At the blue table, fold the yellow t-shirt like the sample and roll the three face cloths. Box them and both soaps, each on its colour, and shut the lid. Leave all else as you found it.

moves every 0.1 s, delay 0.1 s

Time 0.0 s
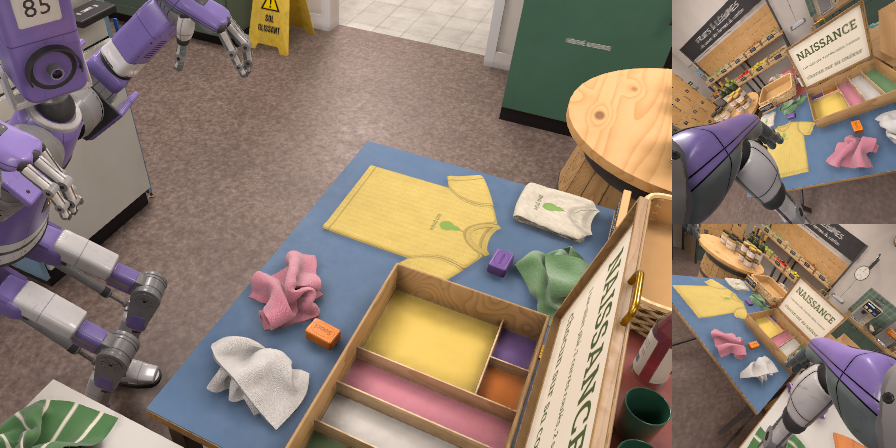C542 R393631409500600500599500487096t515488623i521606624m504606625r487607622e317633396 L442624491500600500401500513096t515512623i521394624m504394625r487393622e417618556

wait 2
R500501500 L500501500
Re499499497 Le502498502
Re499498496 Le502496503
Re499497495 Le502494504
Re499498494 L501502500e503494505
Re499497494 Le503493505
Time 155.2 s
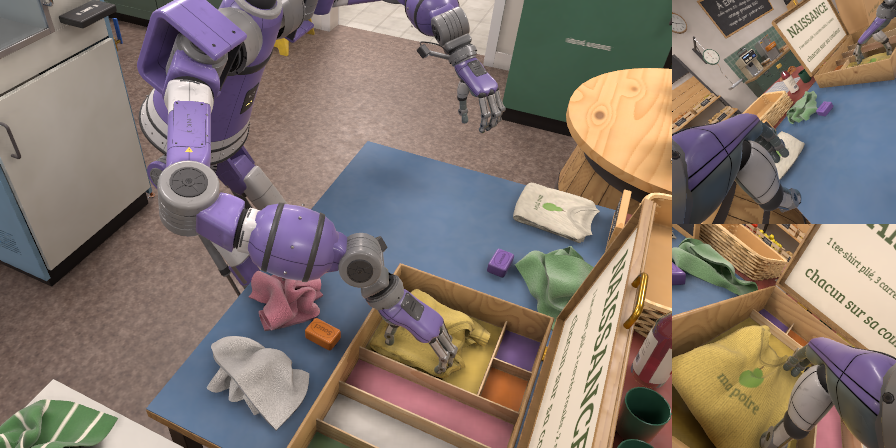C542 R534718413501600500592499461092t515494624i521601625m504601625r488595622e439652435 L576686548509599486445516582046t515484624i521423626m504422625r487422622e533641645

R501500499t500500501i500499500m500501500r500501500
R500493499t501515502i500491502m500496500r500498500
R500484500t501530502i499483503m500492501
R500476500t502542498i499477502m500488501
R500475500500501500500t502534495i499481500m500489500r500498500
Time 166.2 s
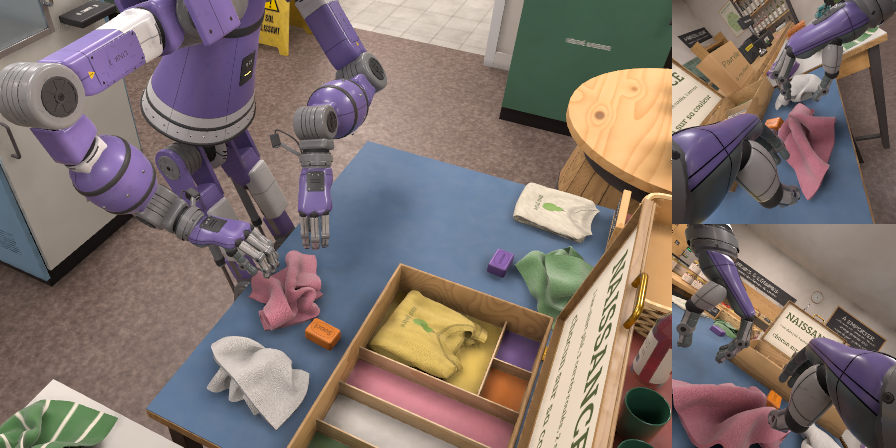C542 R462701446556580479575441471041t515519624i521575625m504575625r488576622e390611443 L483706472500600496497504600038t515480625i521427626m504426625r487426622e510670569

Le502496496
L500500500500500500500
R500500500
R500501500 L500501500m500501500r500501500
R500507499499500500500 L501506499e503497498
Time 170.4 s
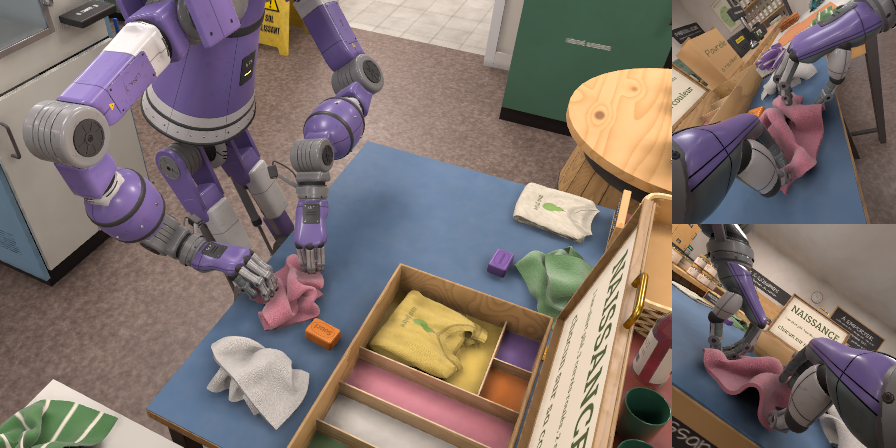C542 R461717446556580478575440472041t515519624i521575625m504575625r488576622e395627442 L482721469500600498498502600001t514457621i516441624m504442623r487443622e508669564

Li504524490m501510496
Rt499491500 Lt507467480
Lr500501500
Li501524489m500510496r500501500
Rt499492501 Lt505466480
Li500525489
L500501500
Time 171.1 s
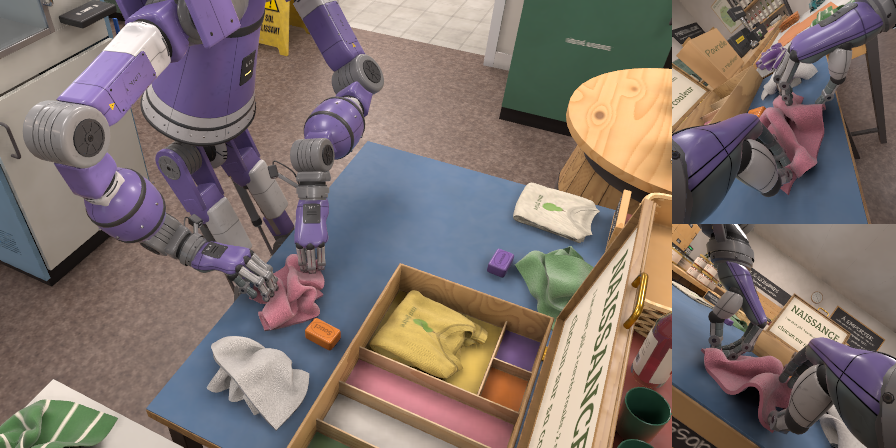C542 R461717446556580478574440472041t515519624i521575625m504575625r488576622e395627442 L482721469500600498497502600000t515457621i519441625m504442624r487445622e508668564

L500498500m501511495r500501500
R499503500 L500494500t505466479
R499504500 L501492501500498500500i498526488r500501500
Rt499491500 L502492502500496500500
L502495503500492501500t505465479
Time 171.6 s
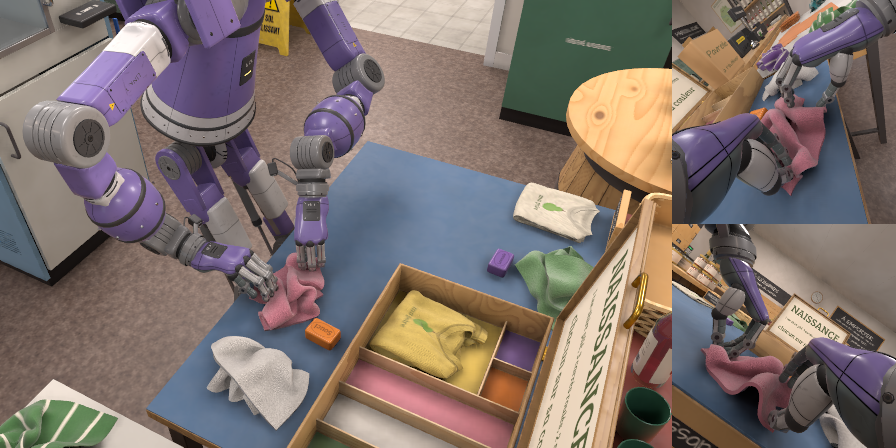C542 R461717446556580478574440472040t515520625i521575625m504575625r488576622e395627442 L482719469500600498497502600000t516457622i521441625m504442624r487446622e509668564

L502499504500489500500
Rt499490501 L501500505501486500500m501512495r500501500e494506503
L501500506501486500500e498502501
R500503499t499489501 L502500507500486500500t506465478e502499501
L502501509500486500500i499527487e500502503
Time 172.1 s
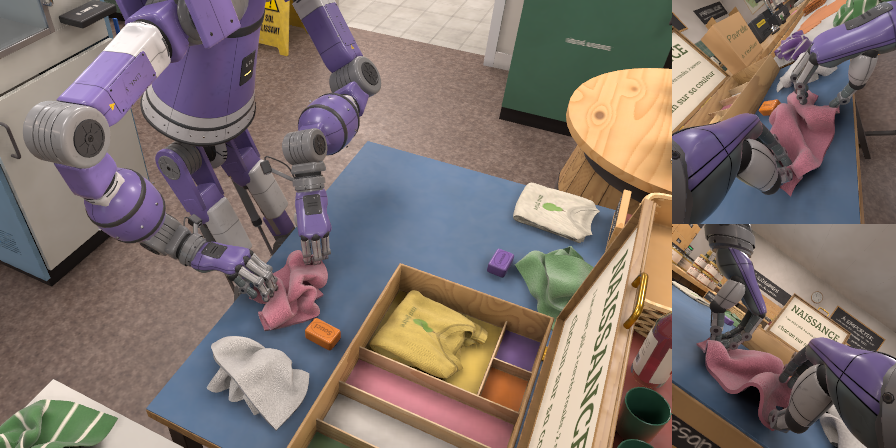C542 R461718446556580478575440472040t515520624i521575625m504575625r488576622e395627442 L483718472500600499475501597000t515457622i520441625m503442625r487447622e507670566

L502500510501486500500
L502500511501487500500
Rt499488500 L502500512501486500500t506464478
L502501513500486500500
L502500515500486500500
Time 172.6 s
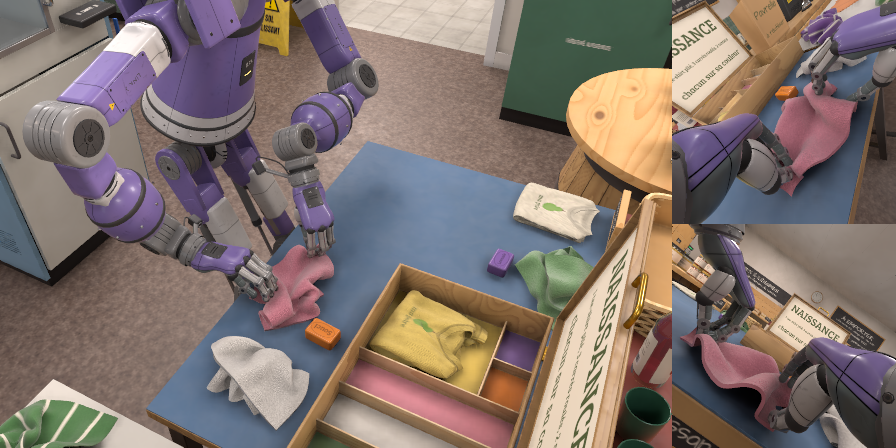C542 R461717446556580478575440471040t515520624i521575625m504575625r488576622e395627442 L484718477500600499454501589000t515457622i522441625m503442625r487447622e505673568

L503500516501486500500m501513494r500501500
L503501516501487500500
Rt499489501 L503501516501488500500
L502500514501490499500
Rt499488501 L501500511501492499500
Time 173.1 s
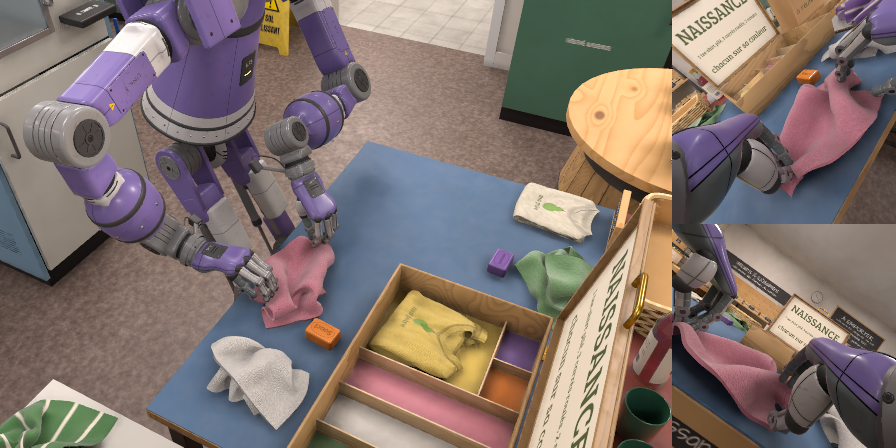C542 R461717446556580478575440471041t515519624i521575625m504575625r488576622e395627442 L485718485500600499434500575000t515456622i522441626m503442625r487448622e501677573

L501501505500496500500
L501501502500498500500
Le503498499
hold
L500500499
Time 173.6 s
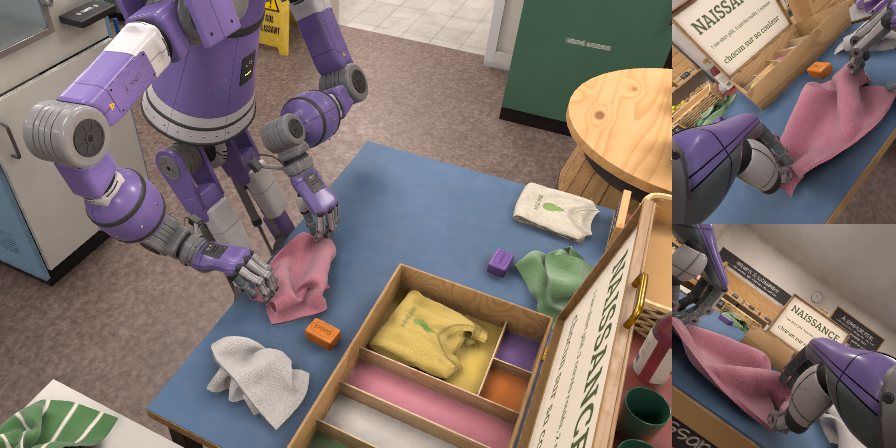C542 R461717446556580478575440471041t515519624i521575625m504575625r488576622e395627442 L485718488500600500428500570000t515456622i522441625m503442625r487448622e501678574

Rt499489501
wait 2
R499501500
R500498500t499494500r500498500
R500497500500500502500t499496500r500499500
R500496500501500504500t500501500i500498500m500498500r500498500
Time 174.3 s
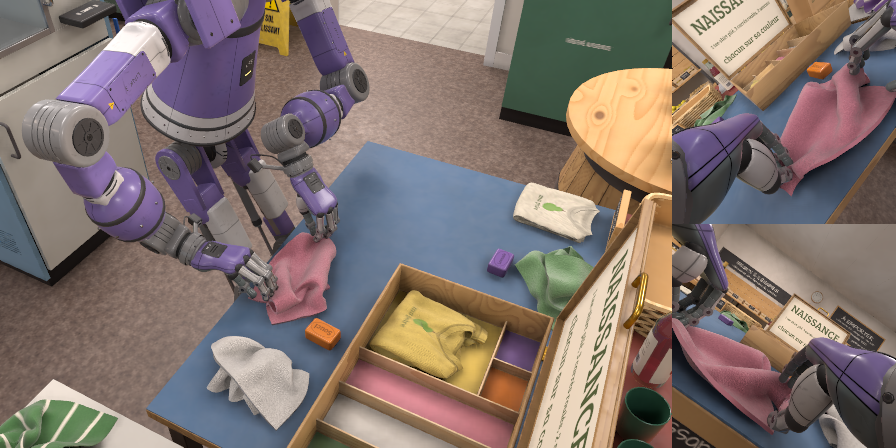C542 R461717446556580478575440471043t515517625i521575625m504575625r488575622e395626442 L485718488500600500428500570000t515456622i522441625m503442625r487448622e501678574

R500497500503500508500t501515498i500493499m500497500r500495500
R500498501505500512500t503531492i500484497m500492498
R499500502506500514500t505543482i499476493m500487496r500495500
R498500504506500514500t503528488i499483495m500489497r500494500
R497501504506500514500t498478507i500511503m500503502r499500500
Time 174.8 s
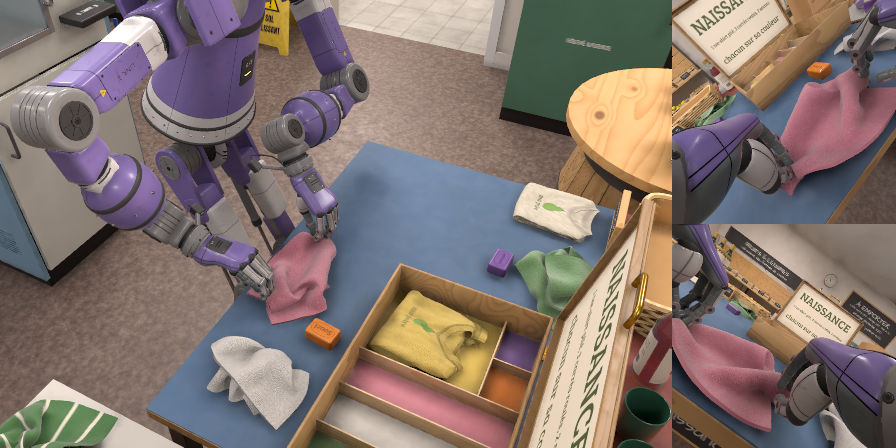C542 R460716447540590484584457468000t517550615i520558622m504563622r488569622e392617442 L485718488500600500428500570000t515456622i522441625m503442625r487448622e501678574

R497501504506500514500t498476509i501509503m500506503r499500500
R498502503506500514500m500505503r500501500
R499503503505501514500t499494502i500501501m500499501r500498500
R500503502505500513500
R500504501505500511500i500499500r500499500
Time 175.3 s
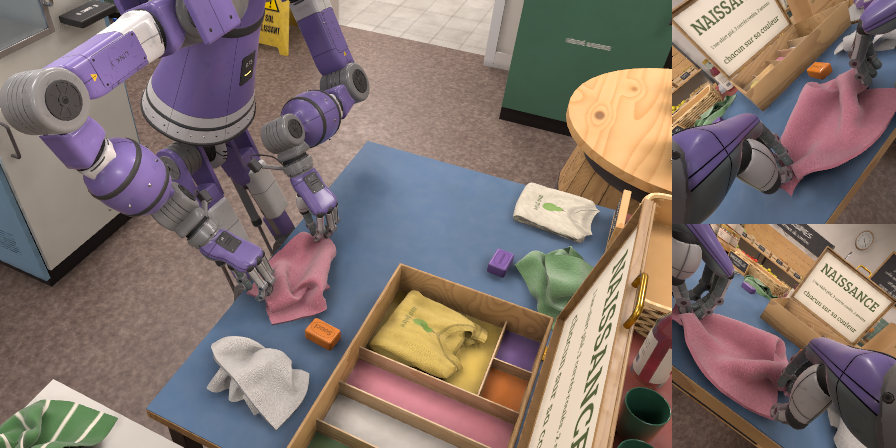C542 R458718449516598493592483464024t515527624i521567625m504566625r487567622e391612442 L485718488500600500428500570000t515456622i522441625m503442625r487448622e501678574

R501506500503500507500
R502508500
R502508499
R502507499
R501505499
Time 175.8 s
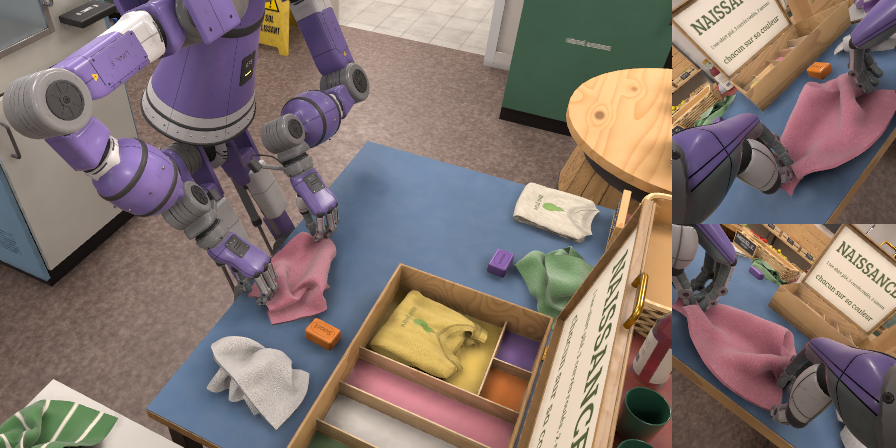C542 R459721449507600496593492464023t515527624i521566625m504565625r487566622e392615441 L485718488500600500428500570000t515456622i522441625m503442625r487448622e501678574

hold
hold
Rt501504500i500498500m500499500r500496500
R501503499t502515496i500492498m500496499r500494500
Rt503529489i499484495m500491497
R502502499t505537481i499478491m500488495r500496500
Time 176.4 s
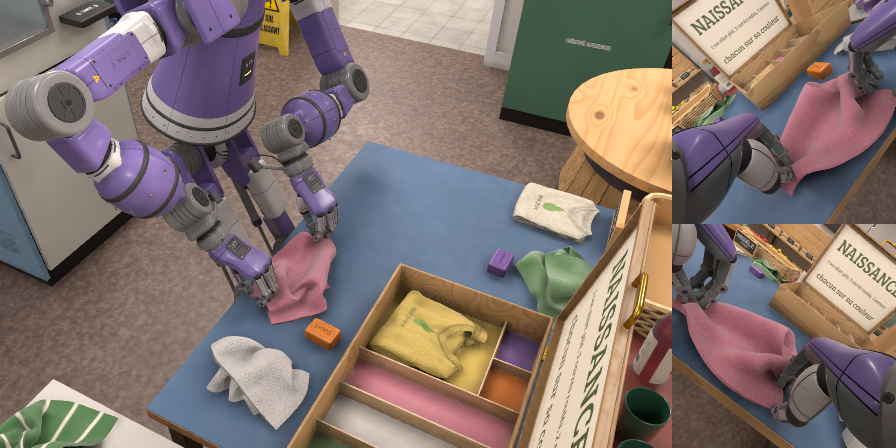C542 R459721449507600496593492464016t515533623i521563625m504564625r487563622e392615441 L485718488500600500428500570000t515456622i522441625m503442625r487448622e501678574

Rt503526486r500497500
R501501500t503525486i499482492m501492497r500497500
R501501500t503524487i499482493r500497500
R502501499
Rt503523488m500493498r500498500
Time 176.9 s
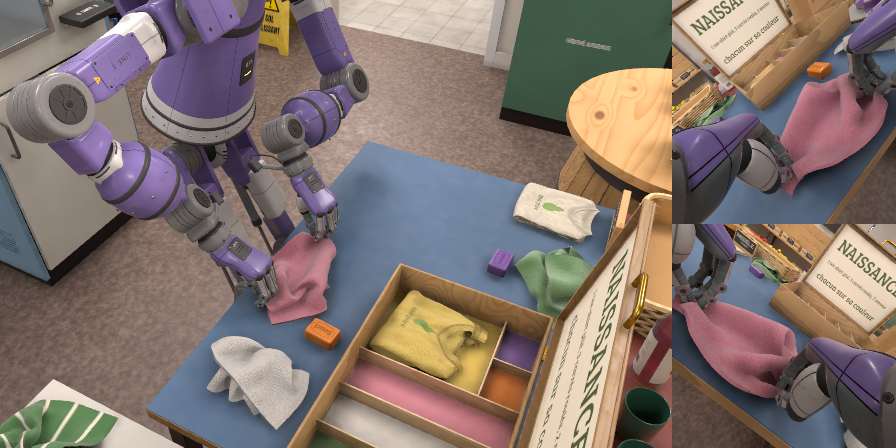C542 R460722449508600496593492464000t517545620i521559624m504556623r487557622e393615441 L485718488500600500428500570000t515456622i522441625m503442625r487448622e501678574

Ri497481493r500498500
R501501500t502522489m500497500r500497500
R502501499t502524487i496479492m500497499
R502502499r500498500
Rt504527485i499476490m500496499r500498500
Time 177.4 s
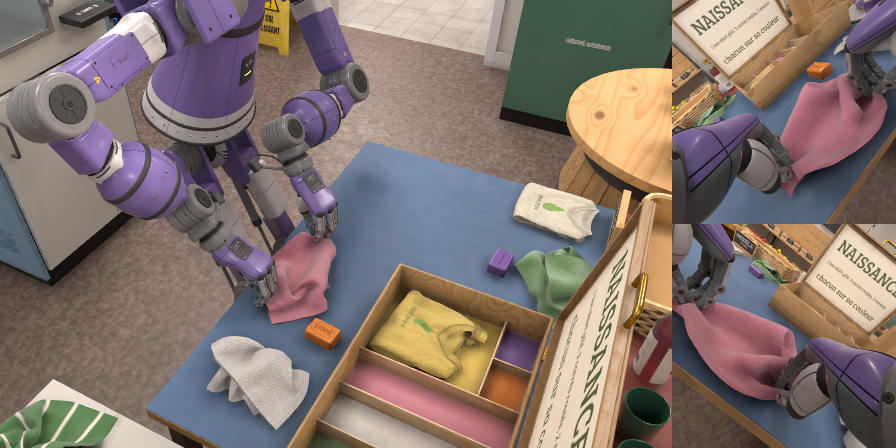C542 R460721449508600496593492464000t516546621i520559625m504550621r487554622e393616441 L485718488500600500428500570000t515456622i522441625m503442625r487448622e501678574

R501502499t507529482i503474488m501495498
R501502499t506530481
Rt505530481i498473488m500497499r500499500
Rm500497499
Rt505531481r500499500
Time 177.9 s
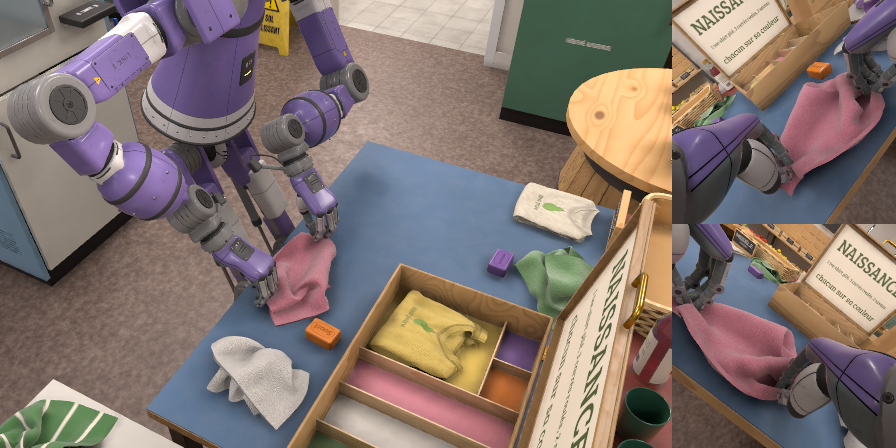C542 R461721448508600496593491464000t516547621i522559626m504546621r487551622e393616441 L485718488500600500428500570000t515456622i522441625m503442625r487448622e501678574

Ri497472487m501497499r500498500
R500502501
R501499500501500501500t505532480m500496498 L501497500
R502495500 L501494500500499500500
R503490499501499502500i497471486 L501491500500497500500
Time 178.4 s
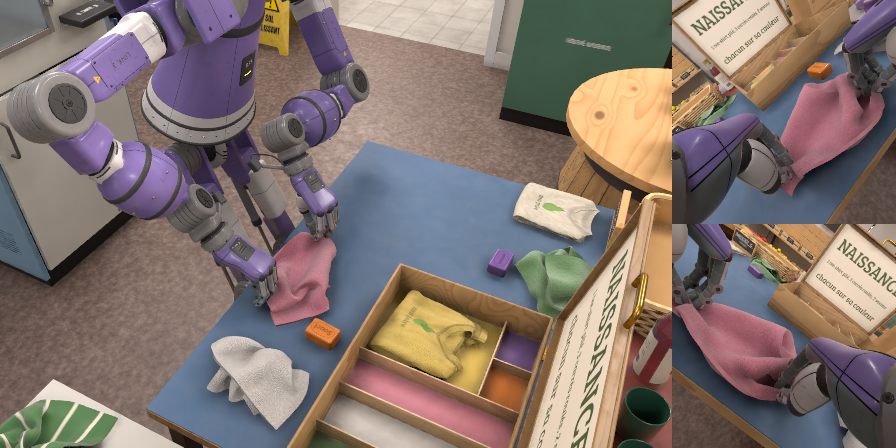C542 R461721448507600497593492464000t516548621i522559626m505545621r487549622e393615441 L486717488500600500428500570000t515456622i522441625m503442625r487448622e501678574

R504485498501499502500r500499500 L501489500500496500500
R504482498501499503500 L502488500500496500500e502496494
R504482499501499503500 L502487500500496500500e506494493
R503483498501499503500 L502487500500497500500e507493492
R503484498501499502500 L501488500500497500500e506493493
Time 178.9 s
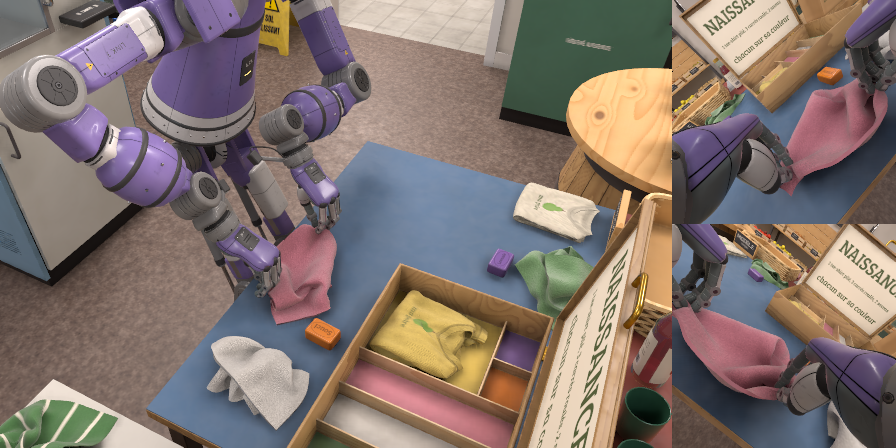C542 R463713447502600498594497465000t516548621i522559626m504544621r487548622e391610442 L486712488500600500424500565000t515456622i522441625m503442625r487448622e502676572

R503487498501499502500 L501490500501497500500
R502490499 L501492500
R501495500 L501496500500499500500
hold
hold
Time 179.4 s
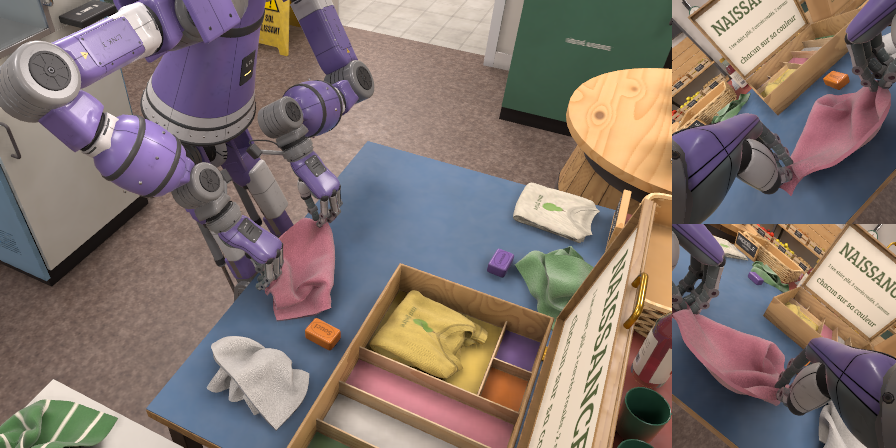C542 R464708447500600499594500466000t516548621i522559626m504544621r487548622e390606443 L487708488500600500422500562000t515456622i522441625m503442625r487448622e503674569

hold
hold
hold
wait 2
R502493499e497498502 L502494499e508494496
R505486498e495494503 L504486499e515487492
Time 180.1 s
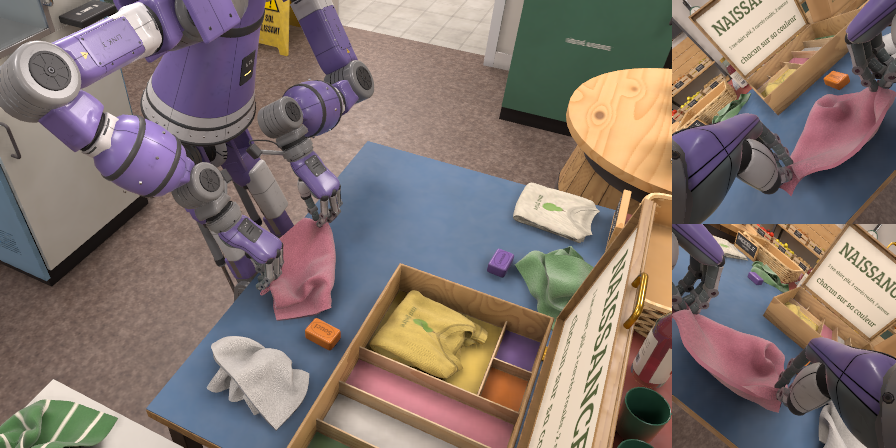C542 R464707447500600499594500466000t516548621i522559626m504544621r487548622e390605443 L487707488500600500422500562000t515456622i522441625m503442625r487448622e504674569

R508478499 L507477499500499500500e522480489
R511473500 L510473501e525475488
R512470501 L512470502e528471489
R514470502 L513470503500499500500e527470491
R514472503 L514471503e521476495
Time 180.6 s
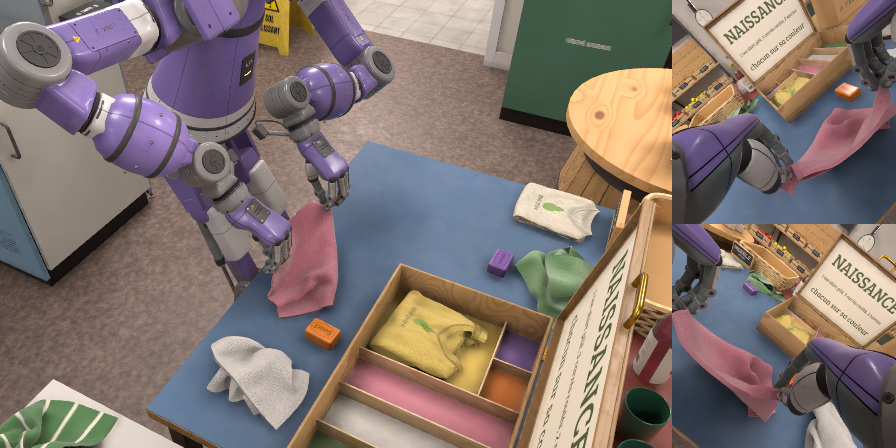C542 R469695447500600499594500466000t516548621i522559626m504544621r487548622e388600444 L491695489500600500421500561000t515456622i522441625m503442625r487448622e514664565

R515472503 L514472504501499501500e515483498
R516473504 L515473505501499501500
R517475505 L515475506
R516477505 L516477506500499500500e514484503
R517478506 L516478506e518477503
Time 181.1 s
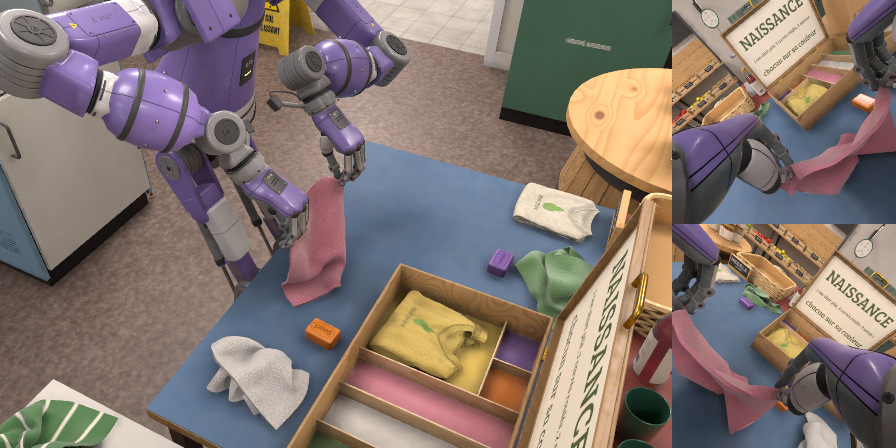C542 R477680449500600499594500466000t516549621i522559626m504544621r487548622e389596445 L500680492500600500420500560000t515456622i522441625m503442625r487448622e524653564

R518478507 L517478508500499499500e520473505
R519480509 L518480510e520474508
R520480511 L519479512500499500500e522470512
R521480513 L520480514e523466515
R523480515 L522480516500499500500e523462519
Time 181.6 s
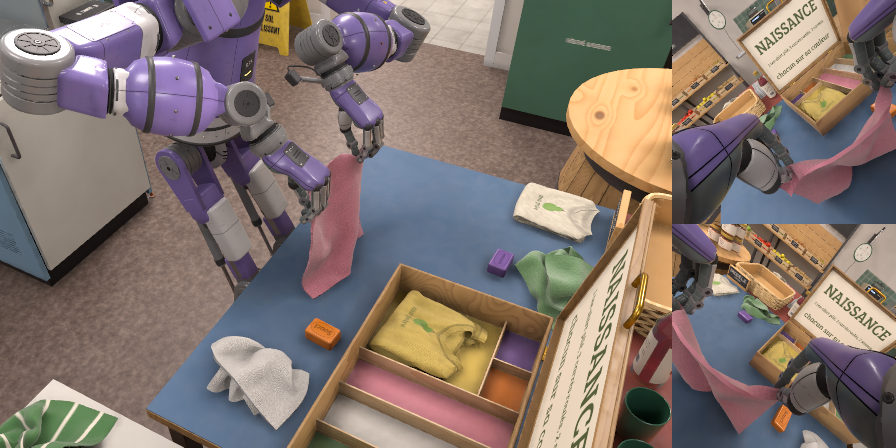C542 R486670454500600499594500466000t516549621i522559626m504544621r487548622e392601442 L508670497500600500419500559000t515456622i522441625m503442625r487448622e533642568

R523481516 L523482517e521462522
R524483517 L524482518501499500500e518461525
R524484518 L524483519501499501500e514470527
R525486519 L524485519e511481529
R525489519 L523489519500499500500e508491529
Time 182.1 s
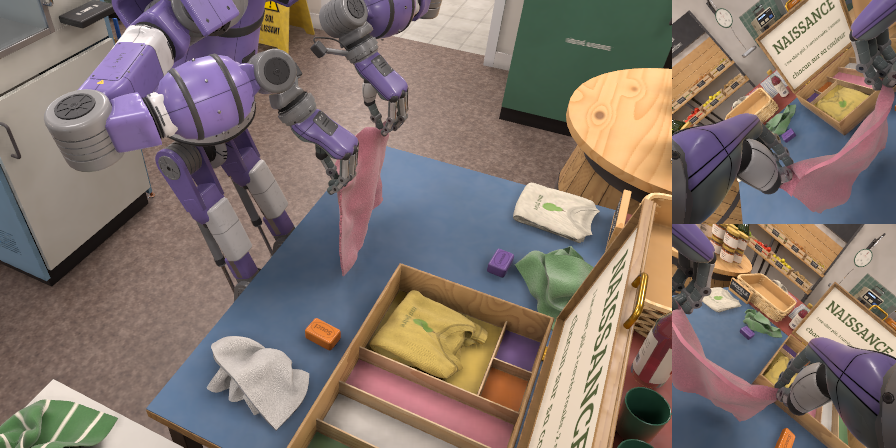C542 R498661462500600500594500466000t516549621i522559626m504544621r487548622e405622438 L520661506500600500418500557000t515456622i522441625m503442625r487448622e543624580

R525491518 L523491519
R524493517 L523493518500499500500
R523496518 L524495518
R524496519500499500500 L524495518
R524496519 L524497519
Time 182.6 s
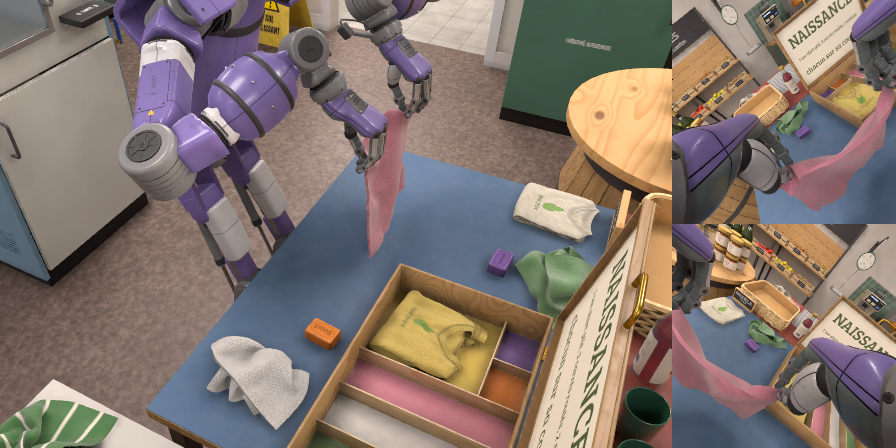C542 R510657472500600500594500466000t516549621i522559626m504544621r487548622e428637439 L532657516500600500417500556000t515456622i522441625m503442625r487448622e545621595

R524496519500499500500 L524497520
R524497519500499500500 L524497520
R525498520 L525497520
R524498520500499500500 L524498519
R523499519e530500511 L523499519
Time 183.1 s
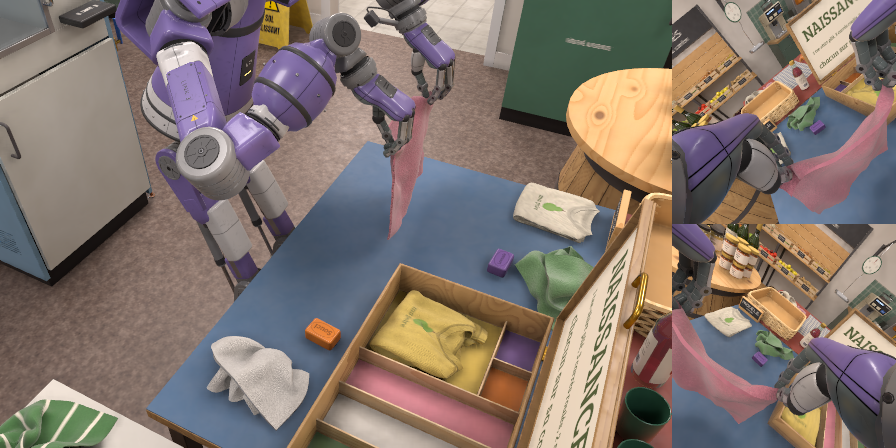C542 R524656483500600500595500468000t516549621i522559626m504544621r487548622e452642445 L545655527500600500417500556000t515456622i522441625m503442625r487448622e544620614

R519499516500499499500 L520500517
R514500512499499499500 L514500512
R508500507 L508499506
hold
hold
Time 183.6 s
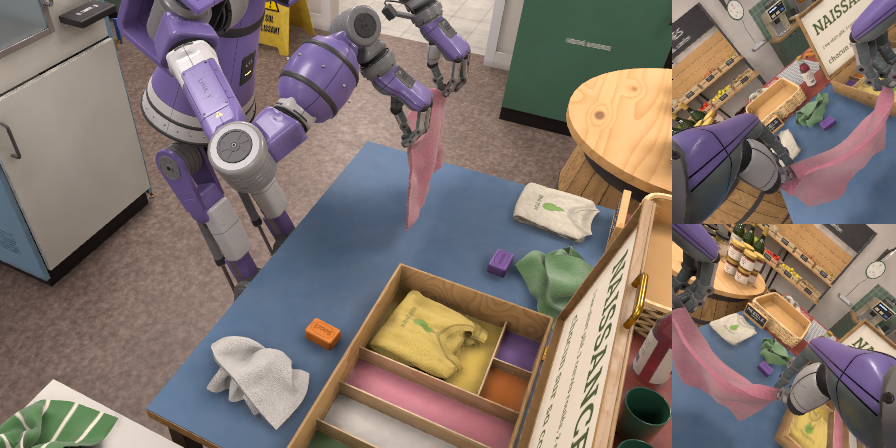C542 R530655489500600499595500469000t516549621i522559626m504544621r487548622e459642449 L552655533500600500417500556000t515456622i522441625m503442625r487448622e542620621

hold
R500500500501500500500
hold
hold
hold
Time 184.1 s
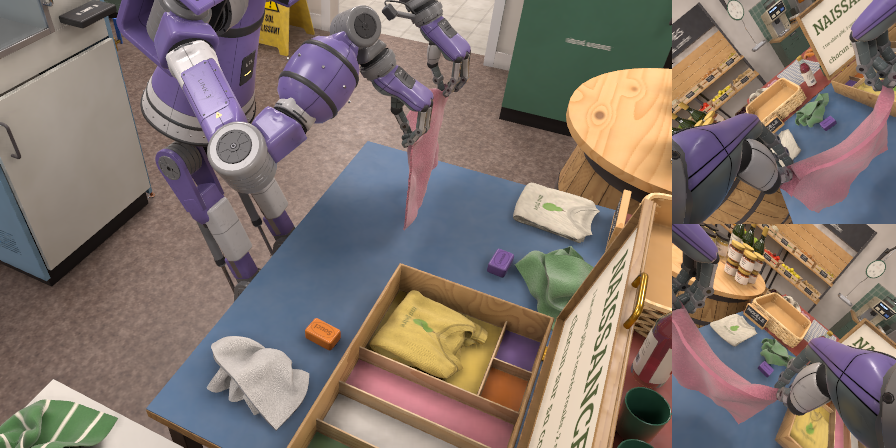C542 R530655489500600500595500469000t516549621i522559626m504544621r487548622e459642449 L552655532500600500417500556000t515456622i522441625m503442625r487448622e542620621

hold
hold
hold
hold
hold
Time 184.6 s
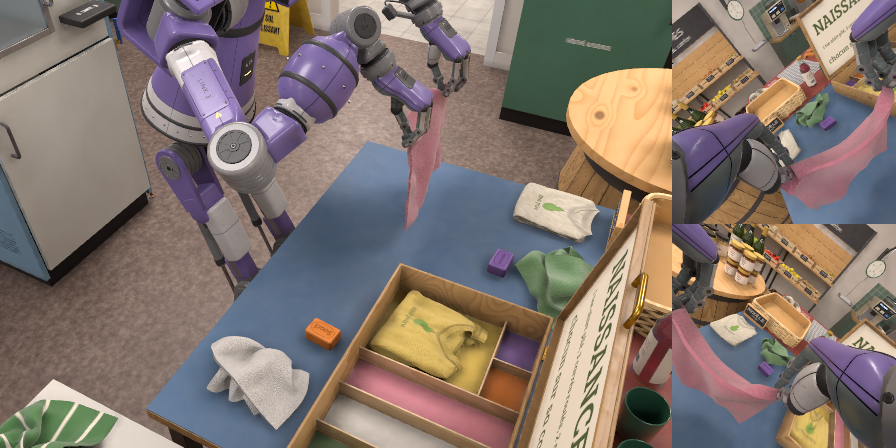C542 R530656489500600500595500469000t516549621i522559626m504544621r487548622e459642449 L552655532500600500417500556000t515456622i522441625m503442625r487448622e542620621

hold
hold
hold
hold
R494501503 L494504503
R487504506500499501500 L487508507500500501500
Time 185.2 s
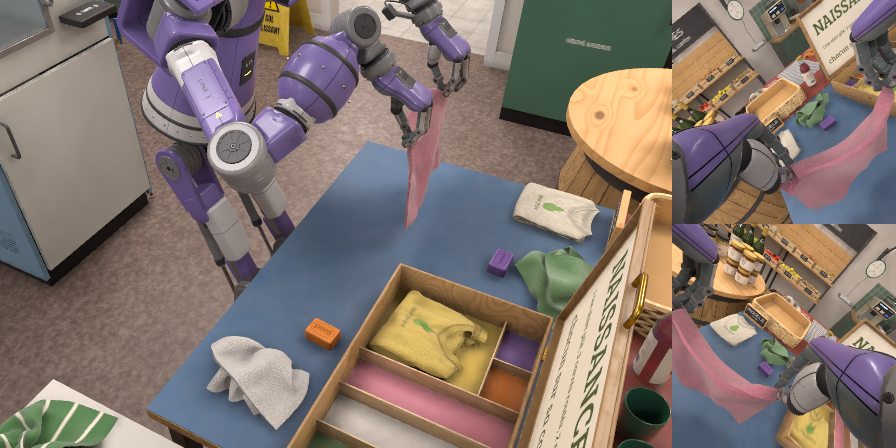C542 R530656489500600500595500469000t516549621i522559626m504544621r487548622e459642449 L552655532500600500417500556000t515456622i522441625m503442625r487448622e542620621

R480506510e492498495 L480512510501501501500
R477508512500499502500e490493492 L478514512501501501500
R477509512501499502500e491496494 L477515512501501502500
R479509511501499502500e492502497 L478515511501501502500
R481510509501499502500e493504499 L481516509502501502500
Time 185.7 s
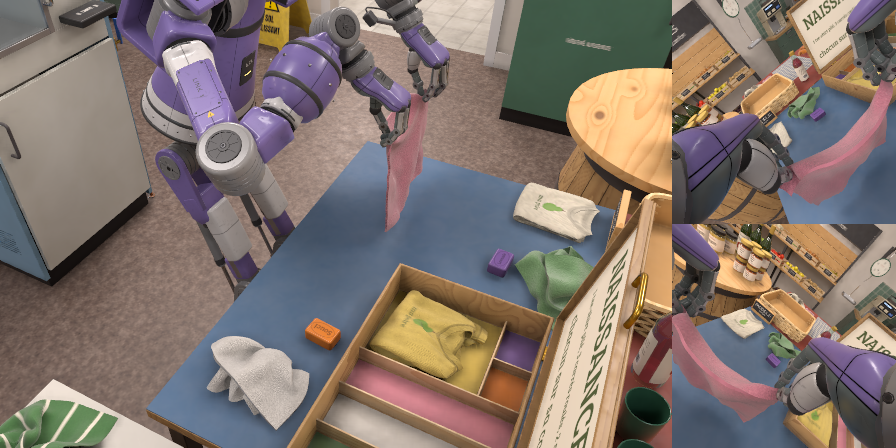C542 R520659494498600500596502471000t516549621i522559626m504544621r487548622e455641446 L541662538498600501418498557000t515456622i522441625m503442625r487448622e541623624

R484509508501499502500e493499498 L485515508
R487510507501499503500e494496497 L487515506502501502500
R491510505e495496497 L490514505
R494510503500499502500e496499498 L494514503501501502500
R497511502 L497513502
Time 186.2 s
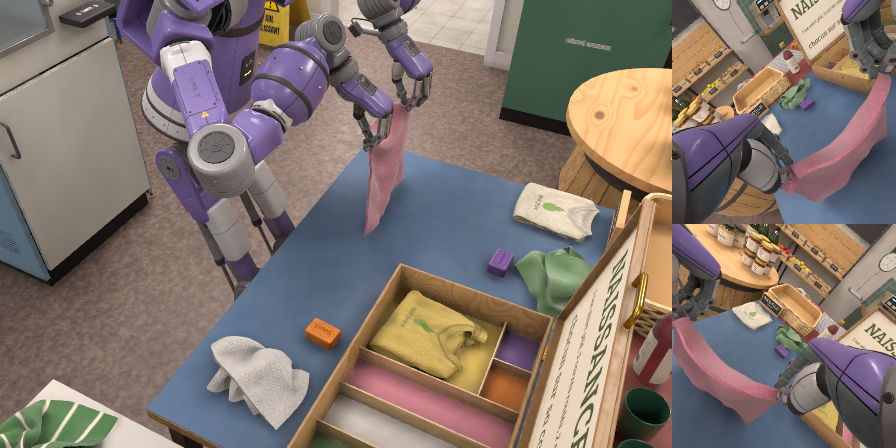C542 R513664497495600501596506472000t516549621i522559626m504544621r487548622e452641445 L534670541495600504419494558000t515456622i522441625m503442625r487448622e540626626

R500510500501500501500 L500512500
R504510498501501500500 L503512499500499500500
R507510496 L507511497
R509511495500501499500 L509511495500499500500
R511511494499502499500 L510511494500499499500
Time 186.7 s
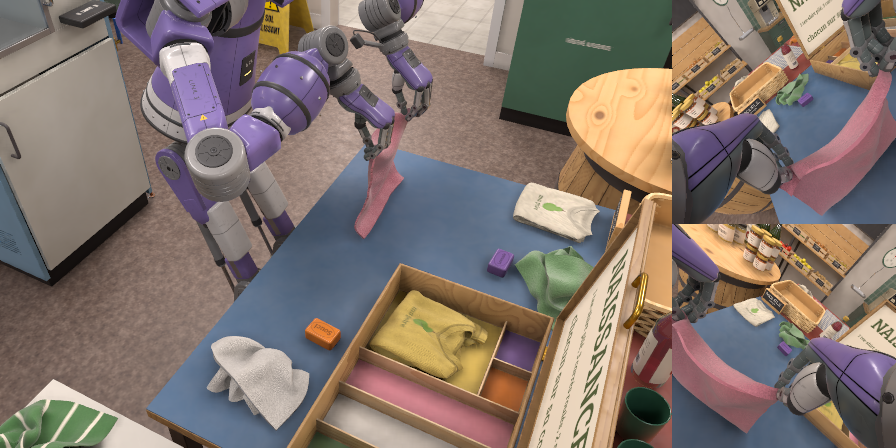C542 R514670497494600502596507472000t516549621i522559626m504544621r487548622e450643445 L535676541495600504419493558000t515456622i522441625m503442625r487448622e539629626

R512511493 L511510494499498499500
R513511494500501499500 L511510495
R513512494500501499500 L511511495
R513512494 L512512494499499499500
R513512493499501499500 L513511494
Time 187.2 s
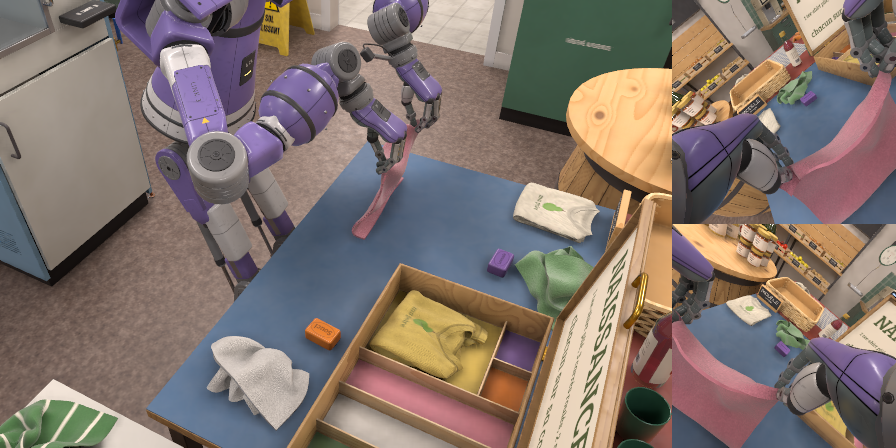C542 R521676493495600501595505469000t516549621i522559626m504544621r487548622e450646446 L542682537496600503417495556000t515456622i522441625m503442625r487448622e538633625

R514513493 L512512494499499499500
R514513493500501498500 L512512493
R515513492500501498500 L513512493500499499500
R516513491500502499500 L514512493499498498500
R516513491499502499500 L514513493e501503494
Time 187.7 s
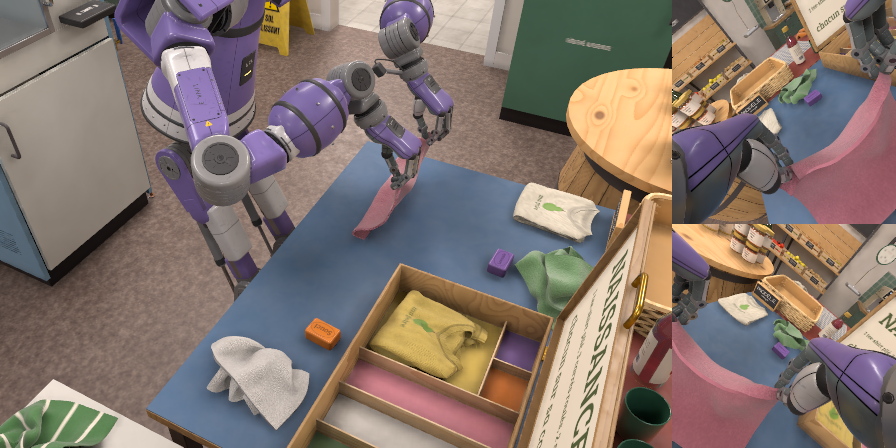C542 R528682490497600501595503467000t516549621i522559626m504544621r487548622e450648448 L548687534497600502416496555000t515456622i522441625m503442625r487448622e538635623

R516513492 L514513493
R516514492 L515512492499499499500
R517513491500501498500 L515512493
R517513491 L514512493499499499500
R516513492499501498500 L514511493
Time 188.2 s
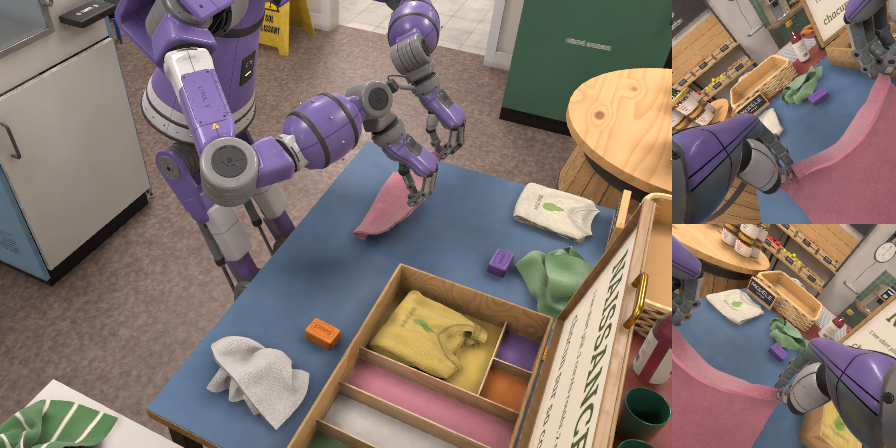C542 R537689485498600500594502465000t516549621i522559626m504544621r487548622e453650450 L555694531498600501415498553000t515456622i522441625m503442625r487448622e539637620

R515513492 L514511493499499499500
R515513492500501499500 L514511493500499499500
R515512493500501499500 L513511493500499499500
R514512493 L513511494
R514512493 L512511494
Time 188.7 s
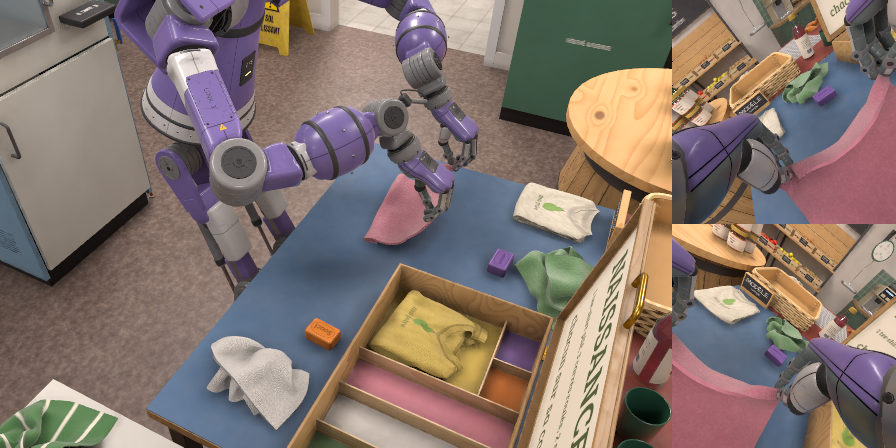C542 R545696482499600500593500464000t516549621i522559626m504544621r487548622e456652453 L562700527500600501414499552000t515456622i522441625m503442625r487448622e539640616

R514512492500501500500 L513510493500499500500
R514512492 L513510493
R514512493500501499500 L513509493e501501491
R514512493 L513510494499499499500e501501491
R514512494 L513510493
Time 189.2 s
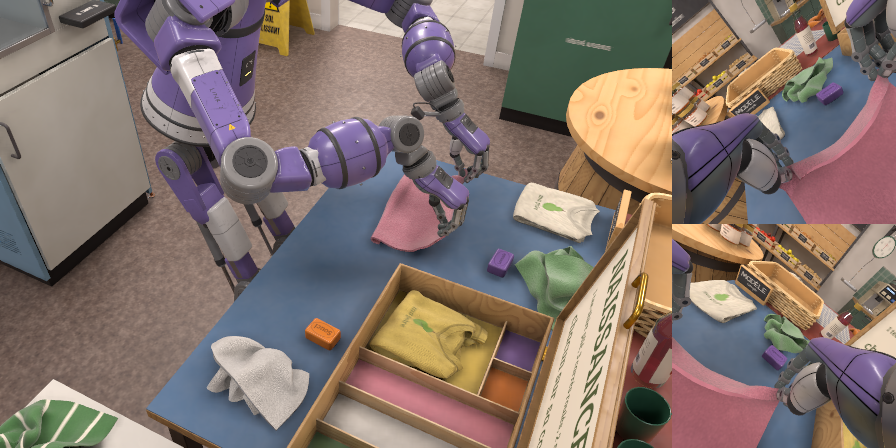C542 R552702478500600500593500463000t516549621i522559626m504545621r487548622e459654456 L569705524499600501414499551000t514456622i522441625m503442625r487448622e539642611

R513512493500501500500 L512510494500499500500
R513512493 L512509494
R514512492 L513509494500499500500
R513511493 L512509494
R513511494499501499500 L512509494
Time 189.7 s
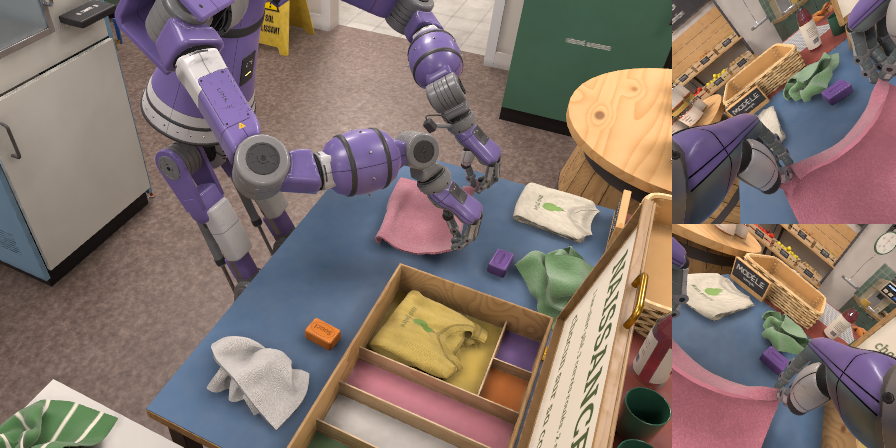C542 R560709474499600500593501462000t516549621i522559626m504545621r487548622e465655461 L576711520499600500413499550000t514456622i522441625m503442625r487448622e539644604

R512510495 L511508494
R510508495500501500500 L509507495
R507506496 L507505496500499499500
R504503497
hold
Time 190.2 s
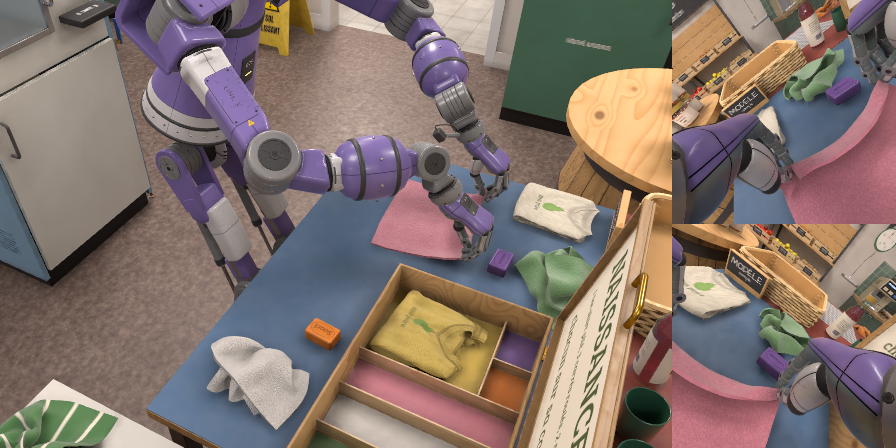C542 R564713472499600500592501461000t516549621i522559626m504545621r487548622e469655464 L581714518500600500413500549000t514456622i522441625m503442625r487448622e538645600

R500500500
hold
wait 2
R499500500499500497500 L500500500498500498500
R498500501497500495500 L499500501497500496500
R497500501496500493500 L498499502496500493500
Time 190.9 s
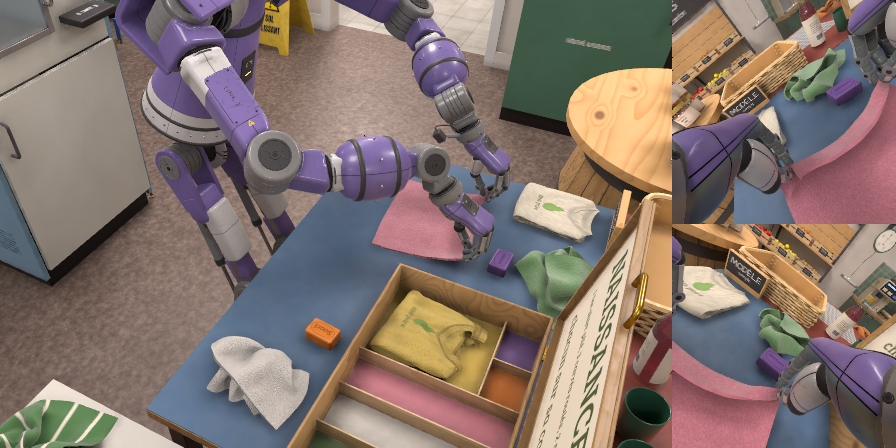C542 R564713472502600499592498461000t516549621i522559626m504545621r487548622e467656463 L581714518502600499413502549000t514456622i522441626m503442625r487448622e538646602

R496500501496500490500 L497499503495500491500
R494501501496500489500e483508495 L496499503494500490500
R494501502495500489500 L495500503494500490500
R494500502495500489500 L495500502493500489500
R493502503495500489500 L495501503494500489500e493510512
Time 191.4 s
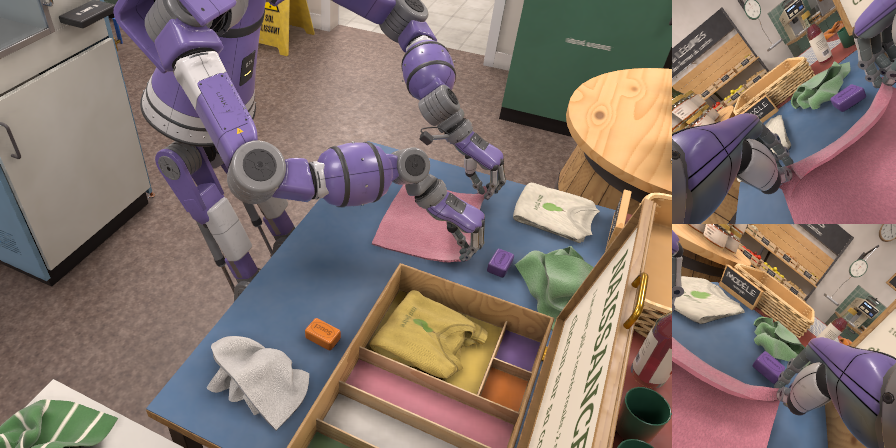C542 R563713472517598492590481462000t516549621i522559626m504545621r487548622e461659462 L580713519516598491414519548000t515456622i522441626m503442625r487448622e536649607

R493500502495500488500 L494500504494500489500e492510511
R492501503495500488500 L494501504494500489500e491511511
R492501503495500489500 L494502504493500489500
R491503503495500489500 L493502504493500489500
R491503504495500488500 L492502504494500489500
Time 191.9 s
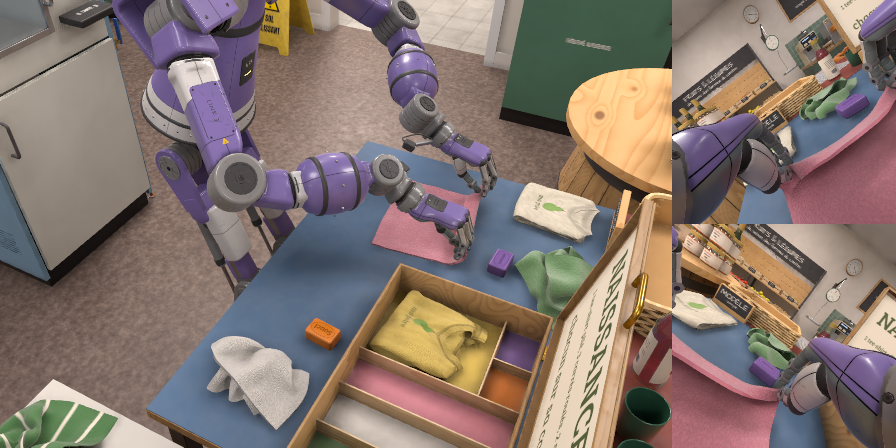C542 R560713473537592484584460464000t516549621i522559627m504545621r487548622e451666463 L577713520535592481420540545000t515456622i522441626m503442625r487448622e531655612

R490505504495500488500 L492504504494500489500
R490506505495500489500 L491506505494500489500
R489507505495500489500t505530480e485512510 L490506505494500489500
R488508505495500489500e485511510 L490507506494500490500
R488508505495500489500e486511511 L490507505494500490500i497528487
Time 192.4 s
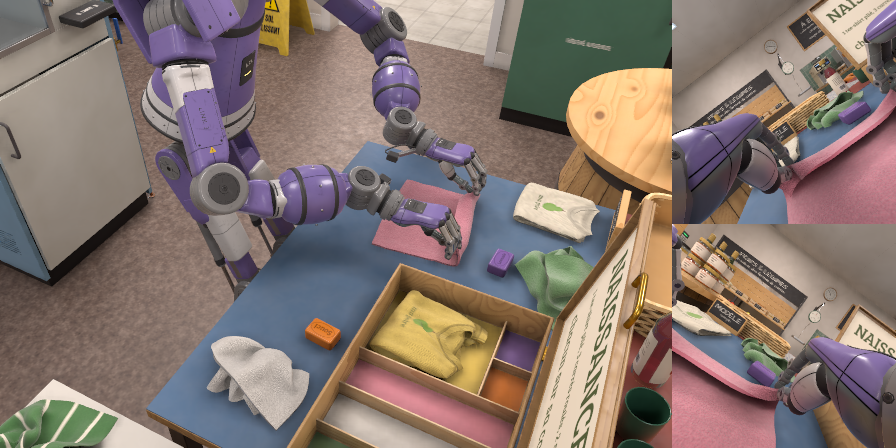C542 R555715475556579476573439469000t516550621i522560627m504545621r487548622e440674468 L573715523554579471431561539000t515455622i522440626m503442626r487448622e523664617

R490507505496500491500 L492506504495500492500
R492506504497500493500 L493505503496500494500
L497503503498500496500
R499501501
hold
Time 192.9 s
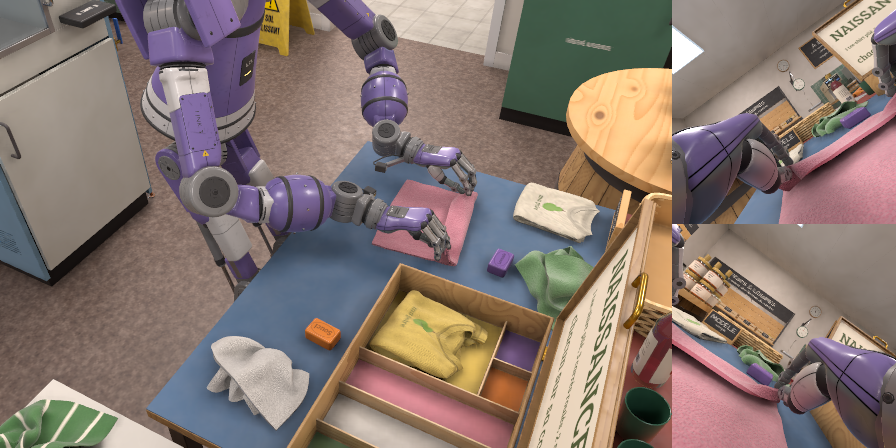C542 R551717477565571472565429472000t515551620i522559627m504545621r487548622e437677471 L570717524562571466438571535000t514455622i522440626m503442626r487448622e520667617

hold
hold
R502498499500500501500 L502498499501500501500
R504496497501500503500 L505497498501500503500
R507494495502500504500 L508495497502500505500
R508494494503500506500 L510495496503500506500
